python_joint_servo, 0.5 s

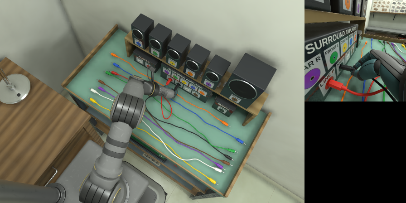R joints -9 51 16 98 90 -62 13, 569 35 28, 65 -8 -76, -5 -100 6, 0, tips 10 40 102, 14 44 105, 5 38 53. Torso joints 589. Base. Camera 112 -148 1062, 32 21 -92, 56 -83 0
arm.servo_j([-0.157, 0.898, 0.271, 1.707, 1.573, -1.086, 0.232])
arm.gripper.move(0.000)
arm.move_thumb(0.010, 0.040, 0.102)
arm.move_index(0.014, 0.044, 0.105)
arm.move_middle(0.005, 0.038, 0.053)
torso.move(0.589)
base.move(0.000, 0.000, 0.000)

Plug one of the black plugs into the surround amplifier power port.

arm.servo_j([-0.158, 0.894, 0.270, 1.713, 1.559, -1.081, 0.244])
arm.move_thumb(0.016, 0.057, 0.093)
arm.move_index(0.018, 0.023, 0.094)
arm.move_middle(0.005, 0.037, 0.053)
